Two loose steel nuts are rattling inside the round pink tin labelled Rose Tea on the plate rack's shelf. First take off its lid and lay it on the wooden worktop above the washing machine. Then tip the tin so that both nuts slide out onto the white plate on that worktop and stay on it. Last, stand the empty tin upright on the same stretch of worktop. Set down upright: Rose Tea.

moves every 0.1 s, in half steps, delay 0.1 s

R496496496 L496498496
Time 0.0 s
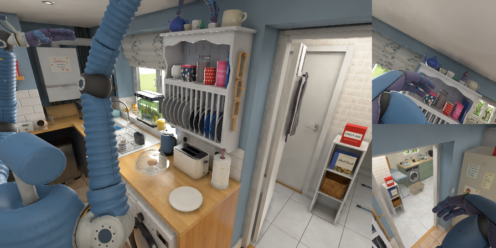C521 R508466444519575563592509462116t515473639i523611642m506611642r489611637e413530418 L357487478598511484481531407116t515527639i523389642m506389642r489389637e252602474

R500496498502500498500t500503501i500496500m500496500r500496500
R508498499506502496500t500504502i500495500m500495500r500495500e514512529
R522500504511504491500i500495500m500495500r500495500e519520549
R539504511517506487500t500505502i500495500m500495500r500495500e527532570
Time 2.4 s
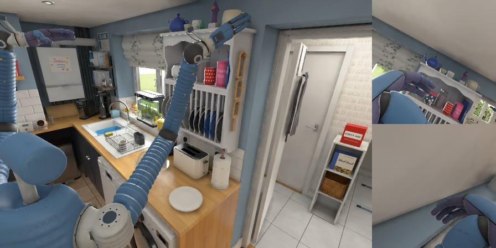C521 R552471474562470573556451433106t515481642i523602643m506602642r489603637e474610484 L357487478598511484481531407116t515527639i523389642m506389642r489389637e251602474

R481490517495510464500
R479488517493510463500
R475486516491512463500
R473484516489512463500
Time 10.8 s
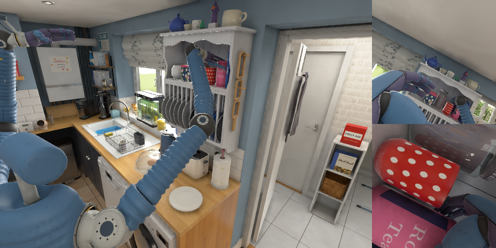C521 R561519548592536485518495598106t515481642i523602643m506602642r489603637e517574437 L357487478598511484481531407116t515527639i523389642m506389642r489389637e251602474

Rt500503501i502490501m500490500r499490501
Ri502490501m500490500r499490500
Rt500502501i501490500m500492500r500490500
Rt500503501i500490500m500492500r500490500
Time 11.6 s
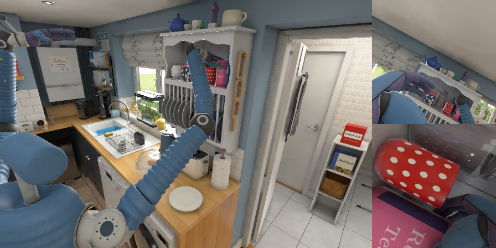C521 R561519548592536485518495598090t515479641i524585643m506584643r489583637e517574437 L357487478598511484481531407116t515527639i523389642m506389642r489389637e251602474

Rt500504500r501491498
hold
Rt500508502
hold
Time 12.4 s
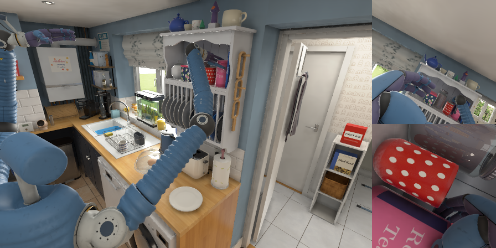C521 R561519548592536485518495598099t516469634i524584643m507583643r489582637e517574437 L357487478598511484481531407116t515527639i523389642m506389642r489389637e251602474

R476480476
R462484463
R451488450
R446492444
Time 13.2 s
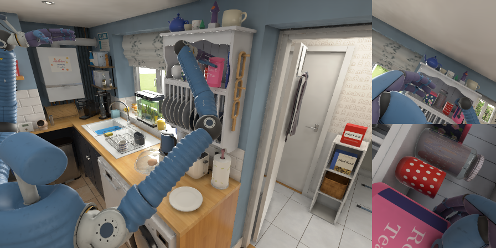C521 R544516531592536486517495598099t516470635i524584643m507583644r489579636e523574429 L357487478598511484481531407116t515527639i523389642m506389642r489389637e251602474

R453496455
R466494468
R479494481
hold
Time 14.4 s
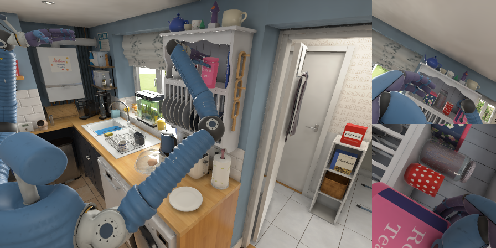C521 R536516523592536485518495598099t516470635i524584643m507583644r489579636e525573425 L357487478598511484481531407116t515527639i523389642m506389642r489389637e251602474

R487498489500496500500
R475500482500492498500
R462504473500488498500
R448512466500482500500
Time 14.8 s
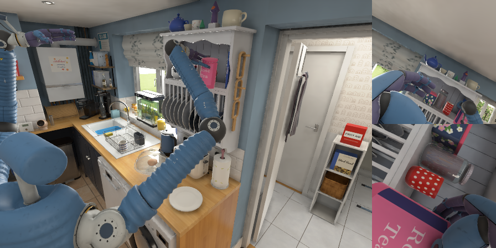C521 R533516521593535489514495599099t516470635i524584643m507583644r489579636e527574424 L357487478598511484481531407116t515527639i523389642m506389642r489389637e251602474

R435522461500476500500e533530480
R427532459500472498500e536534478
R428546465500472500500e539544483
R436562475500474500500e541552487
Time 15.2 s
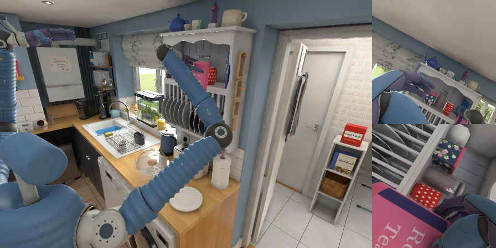C521 R520523514594534506495495600099t516470635i524584643m507583644r489579636e533578419 L357487478598511484481531407116t515527639i523389642m506389642r489389637e251602474

R447578490500476500500e541558489
R458588499500478500500e541564491
R463596507500480502500e541568491
R465598510500482502500e539566489
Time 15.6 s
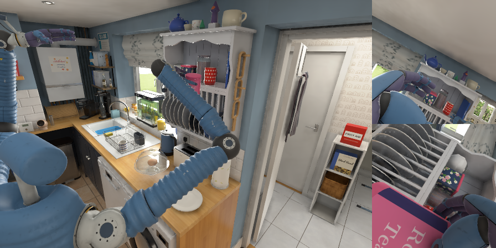C521 R510540514592533522478495597099t516470635i524584643m507583644r489579636e541588415 L357487478598511484481531407116t515527639i523389642m506389642r489389637e251602474

R465600508500482500500e537566487
R465598508500480500500e535566484
R467598510500480500500e533564484
R467598510500482500500e531562484
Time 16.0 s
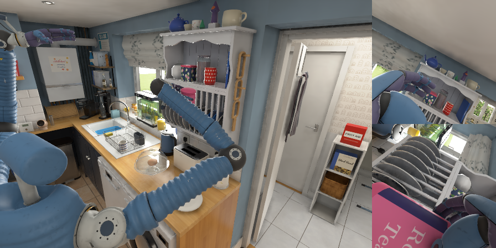C521 R503562517588533535464494593099t516470635i524584643m507583644r489579636e548600412 L357487478598511484481531407116t515527639i523389642m506389642r489389637e251602474

R467598510500482500500e527560484
R467598510500480500500e528560478
R467598510500480500500e528560476
R467598510500480500500e524556478 L496496496
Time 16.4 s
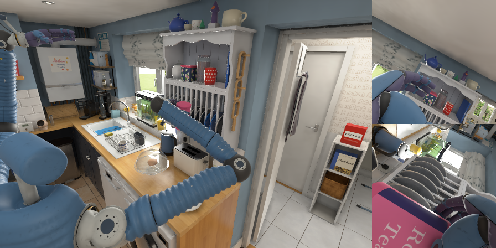C521 R497584520582532547452494587099t516470635i524584643m507583644r489579636e553611409 L357487478598511484481531407116t515527639i523389642m506389642r489389637e251602474

R467598508500480500500e519554479
R467598508500480500500e518552479
R469598510500480500500
R473600512500482500500
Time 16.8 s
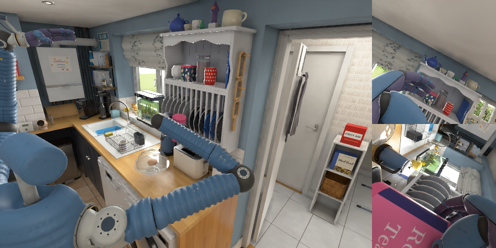C521 R490606524575531559440494580099t516470635i524584643m507583644r489579636e557620405 L357487478598511484481531407116t515527639i523389642m506389642r489389637e251602474

R479598513500484498500
R483598515500486498500
R487600515500488500500e511536481
R493602518500490500500
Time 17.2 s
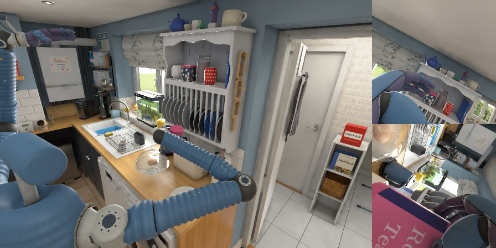C521 R486628527568530567431495573099t516470635i524584643m507583644r489579636e560630402 L357487478598511484481531407116t515527639i523389642m506389642r489389637e251602474

R497600518500490500500
R497604518498490500500
R499602518500490500500
R499602518500492500500
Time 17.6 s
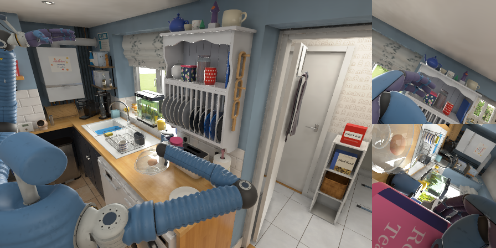C521 R485651532563531571427495568099t516470635i524584643m507583644r489579636e561637400 L357487478598511484481531407116t515527639i523389642m506389642r489389637e251602474

R499600518500492500500e500526502
R497598518500492498500e502522504
R497598514500492498500e499524510
R497596512500494500500
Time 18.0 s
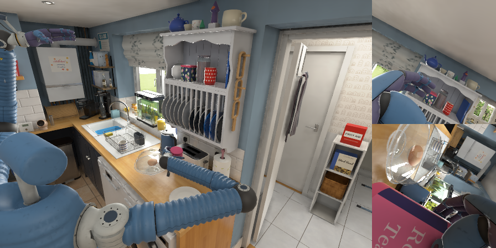C521 R485673537560530575423495564099t516470635i524584643m507583644r489579636e562642400 L357487478598511484481531407116t515527639i523389642m506389642r489389637e251602474

R499588508500496500500
R498580502
R498568500
R496556498
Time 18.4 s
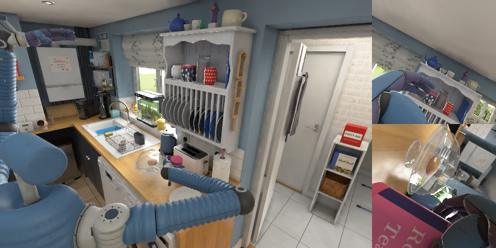C521 R485692538558530576421495562099t516470635i524584643m507583644r489579636e561648402 L357487478598511484481531407116t515527639i523389642m506389642r489389637e251602474

R496540498
R496526498
R498514498
R498506498
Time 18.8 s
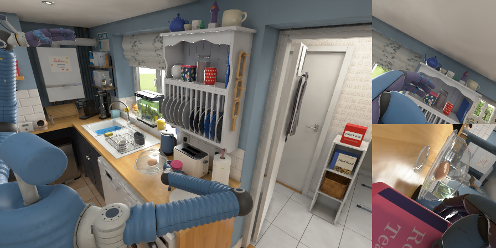C521 R485701539558530576421495562099t516470635i524584643m507583644r489579636e560651404 L357487478598511484481531407116t515527639i523389642m506389642r489389637e251602474

hold
hold
hold
hold
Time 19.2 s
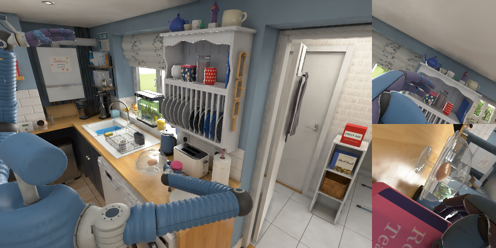C521 R485702539558530576421495562099t516470635i524584643m507583644r489579636e560652404 L357487478598511484481531407116t515527639i523389642m506389642r489389637e251602474

hold
hold
R500494498
hold
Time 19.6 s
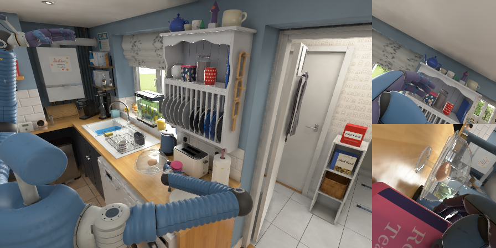C521 R485702539558530576421495562099t516470635i524584643m507583644r489579636e560652404 L357487478598511484481531407116t515527639i523389642m506389642r489389637e251602474

R498496498
hold
hold
R496496498
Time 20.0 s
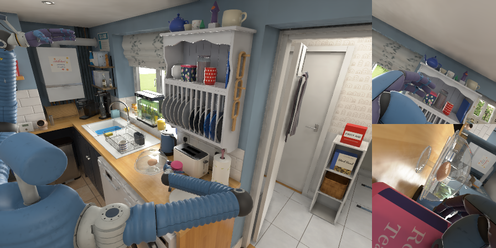C521 R486702539558530576421495562099t516470635i524584643m507583644r489579636e560652404 L357487478598511484481531407116t515527639i523389642m506389642r489389637e251602474

R496500498
R498504498
R498506498e497498508
R498506498
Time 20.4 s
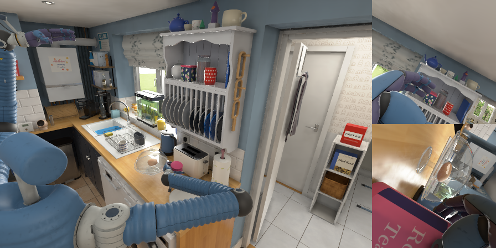C521 R486703539558530576421495562099t516470635i524584643m507583644r489579636e560652404 L357487478598511484481531407116t515527639i523389642m506389642r489389637e251602474

R496504498
R496506498
R498506498
R498494498
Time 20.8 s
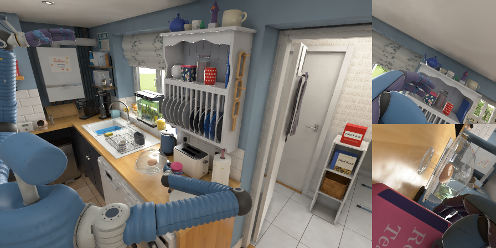C521 R485705539558530576421495562099t514470634i524584643m507583644r489579636e560652405 L357487478598511484481531407116t515527639i523389642m506389642r489389637e251602474

hold
hold
L496498496
hold
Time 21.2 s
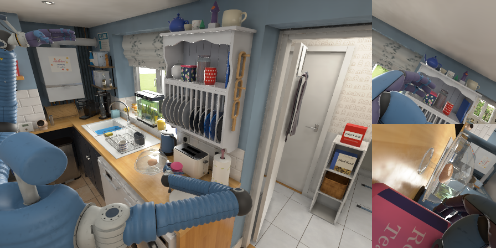C521 R486705539558530576421495562099t515470635i524584643m507583644r489579636e560652405 L357487478598511484481531407116t515527639i523389642m506389642r489389637e251602474

Rt499510505
Rt499506503i499495500m500497500r500497500
R498496498t500501500i500499500m500499500r500499500
Rt500497500i500501500m500501500r500501500
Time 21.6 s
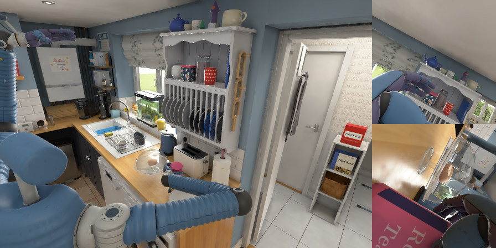C521 R486705539558530576421495562099t515470635i524585643m507584644r489579637e560652405 L357487478598511484481531407116t515527639i523389642m506389642r489389637e251602474

Rt500497502
Rt500501502i500501500m500501500r500501500
Rt500499499m500502500r500502500
Rt500495497i500504500m500504500r500505500
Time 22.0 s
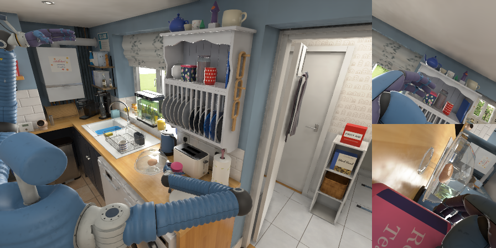C521 R486705539558530576421495562102t515468636i524586643m507585644r489580637e560652405 L357487478598511484481531407116t515527639i523389642m506389642r489389637e251602474

Rt500499500i499510499m500510499r501511501
R498494498t500505503i499513499m499514499r501518500
Rt500506503i499513499m499514498r500518500
Rt500504502i499510500m499511499r500514500
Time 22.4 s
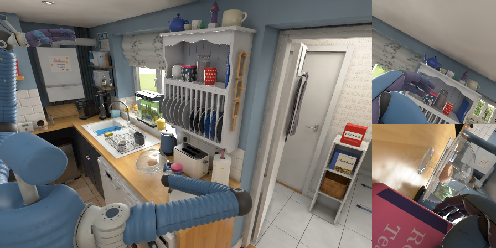C521 R486705539558530576421495562114t515469637i524598642m507598643r490596637e560652405 L357487478598511484481531407116t515527639i523389642m506389642r489389637e251602474

Rt500502501
R498496498t500502501i500502500
Rt500503501
Rt500503501
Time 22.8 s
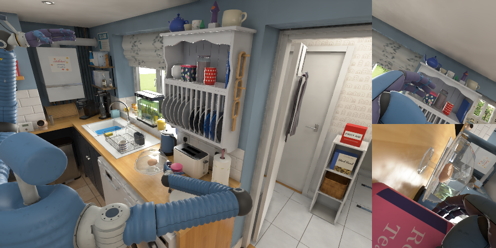C521 R486705539558530576421495562116t515473639i523606642m506606642r489606637e560652405 L357487478598511484481531407116t515527639i523389642m506389642r489389637e251602474

R498496496t500503501
hold
R500494496
hold
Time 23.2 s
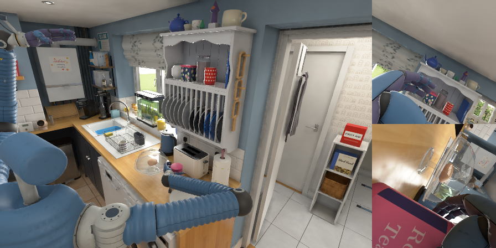C521 R486705538558530576421495562114t515477640i523606642m506606642r489606637e560652404 L357487478598511484481531407116t515527639i523389642m506389642r489389637e251602474

hold
R498494498498502504500
R498494498495506508500
R496492496491512513500
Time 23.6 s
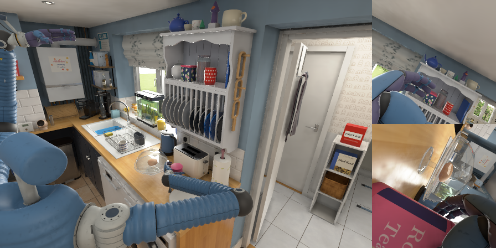C521 R486704538558532575422495563114t515477640i523606642m506606642r489607637e560652404 L357487478598511484481531407116t515527639i523389642m506389642r489389637e251602474

R494490498489516519500
R494488498486520525500
R496488498484522527500
R496488498484522527500
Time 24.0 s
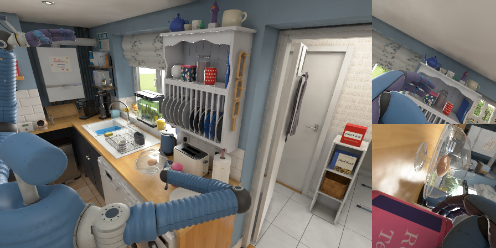C521 R486704537561547564432490572114t515477640i523606642m506606642r489607637e559650407 L357487478598511484481531407116t515527639i523389642m506389642r489389637e251602474

R496488500484522525500
R496490500486522525500
R496490500490522527500e493490520
R498490500492524528500
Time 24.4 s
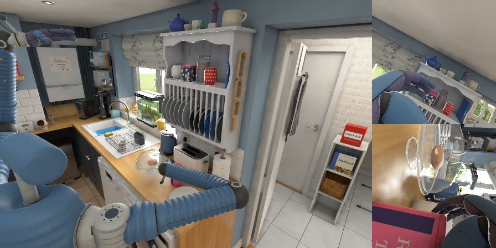C521 R486704537559565548447486583114t515477640i523606642m506606642r489607637e558649411 L357487478598511484481531407116t515527639i523389642m506389642r489389637e251602474

R500488500494524528500
R500492500496524528500
R500492500496526528500
R500490500498524528500
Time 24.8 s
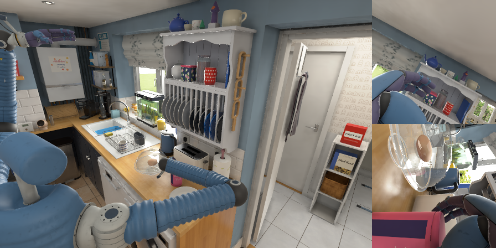C521 R486703537551578535466481592114t515477640i523606642m506606642r489607637e557647413 L357487478598511484481531407116t515527639i523389642m506389642r489389637e251602474

R500490500500524526500
R502490500502524526500
R500492500504524528500
R500492500506524528500
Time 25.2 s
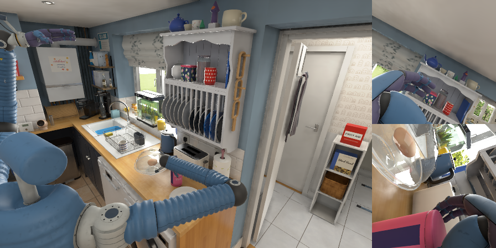C521 R486703537539588527488476596114t515477640i523606642m506606642r489607637e557648414 L357487478598511484481531407116t515527639i523389642m506389642r489389637e251602474

R500494498506522528500
R502492498506522526500e502504494
R502492498508524527500e502504494
R502492498512524527500e503506492
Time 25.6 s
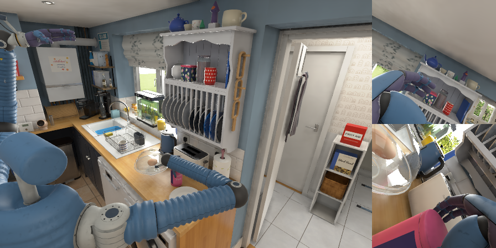C521 R486703537525593525510472595114t515477640i523606642m506606642r489607637e557649413 L357487478598511484481531407116t515527639i523389642m506389642r489389637e251602474

R502494498514522525500
R502496498514520523500
R502494498514520523500
R502494498515520521500
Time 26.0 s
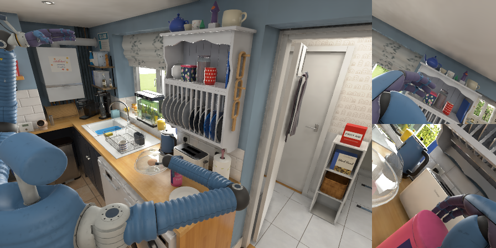C521 R486702537512594532531466589114t515477640i523606642m506606642r489607637e558650410 L357487478598511484481531407116t515527639i523389642m506389642r489389637e251602474

R500496498511514515500
R498496498505508508500
hold
hold
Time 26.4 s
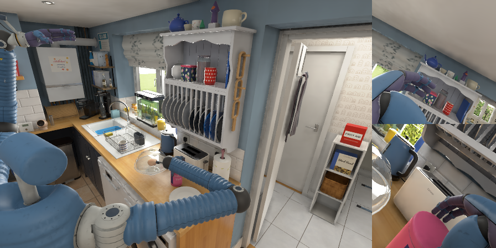C521 R486702537505593537542465584114t515477640i523606642m506606642r489607637e559651408 L357487478598511484481531407116t515527639i523389642m506389642r489389637e251602474

Rt499498499i500497500m500495500r500496500
R498496498i501493501m500493500r500493501
Rt500502501i503493501m501493500r499493501
Rt500502501i502493501m501493500r499493501
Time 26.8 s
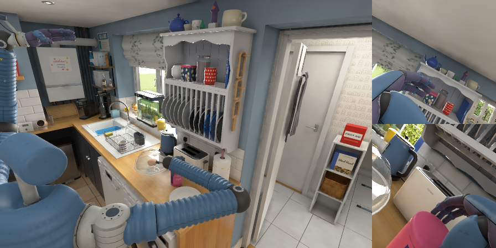C521 R486702538505593537542465584110t515475639i524601643m506601642r489601638e559651408 L357487478598511484481531407116t515527639i523389642m506389642r489389637e251602474

Ri501493501m500493500r499493500
Rt500502501i499493501m500493500r500493500
Ri499493500m500494500r500493500
Ri499493500m500494500r501493500
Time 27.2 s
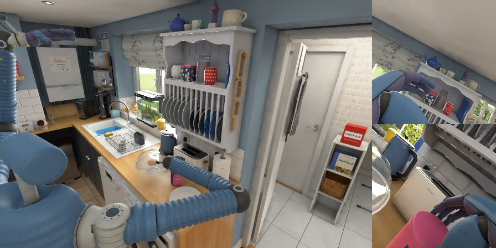C521 R487702538505593537542465584098t515478641i525592644m507592642r488592638e559651408 L357487478598511484481531407116t515527639i523389642m506389642r489389637e251602474

Rt501502500i499493500m500495500r501493500
Ri500493500m499495500r500493499
Ri500493500m499494500r500493499
Rt500502501i500493500r500494499
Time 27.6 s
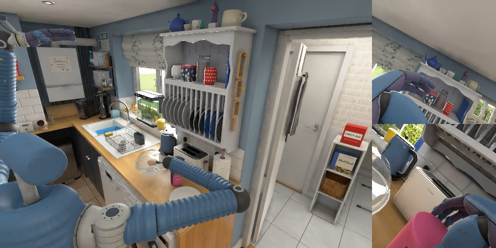C521 R487702538505593537542465584094t515477640i525587644m506587642r489583638e559651408 L357487478598511484481531407116t515527639i523389642m506389642r489389637e251602474

Ri499493499m500494499r500494500
R498494498i500495499m500495499r501495499
R498488498i500497500
R496480498
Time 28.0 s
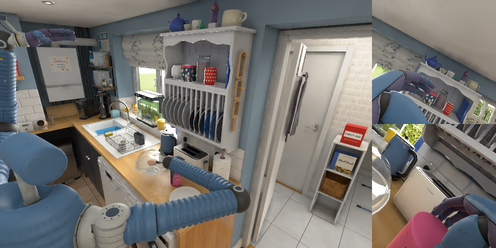C521 R487702538505593537542465584094t516476640i525585644m506584642r489579638e559651408 L357487478598511484481531407116t515527639i523389642m506389642r489389637e251602474

R496470498
R498458498
R498446498i500496500
R496446498
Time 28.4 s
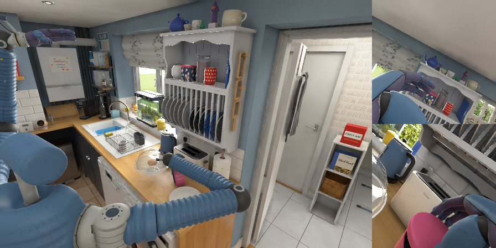C521 R487695538505593537542464584093t516476640i525586644m506583642r490579637e559650408 L357487478598511484481531407116t515527639i523389642m506389642r489389637e251602474

R496456498i499495500e500490502
R498472498e498490504
R498486498
hold
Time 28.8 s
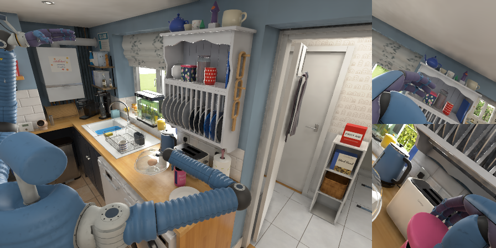C521 R487688538505593537542465584093t516476640i525585644m506583642r490578637e559647408 L357487478598511484481531407116t515527639i523389642m506389642r489389637e251602474

hold
hold
R487496489500502502500
R475496480498506504500
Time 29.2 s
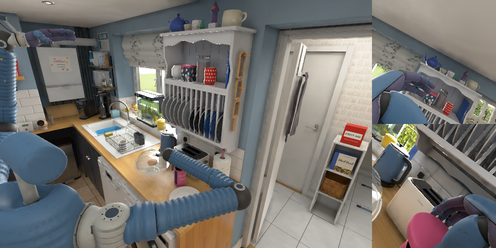C521 R487688537505593537542465583093t516476640i525585644m506583642r490578637e559647408 L357487478598511484481531407116t515527639i523389642m506389642r489389637e251602474

R458500467496510504500
R443504454494512506500
R428506443489516507500
R418508436487518509500e483500547
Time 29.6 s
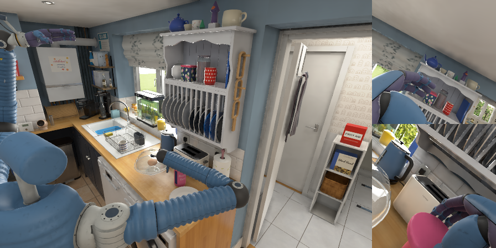C521 R477690530504594533550469581093t516476640i525585644m506583642r490578637e558648411 L357487478598511484481531407116t515527639i523389642m506389642r489389637e251602474

R422518438487518509500e478500551
R432530447487520509500
R447554458485520509500
R462570471485520511500
